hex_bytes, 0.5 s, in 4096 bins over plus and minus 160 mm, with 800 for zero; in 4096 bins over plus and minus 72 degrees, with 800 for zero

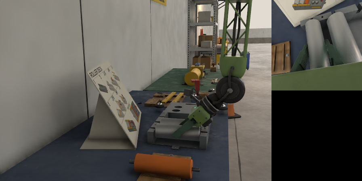R 131 348 909, -69 69 22, 30 0 95, 49. Base. Camera 384, -1 21 98, 100 3 0

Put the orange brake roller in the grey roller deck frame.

8227FF7E480080080063A800800800
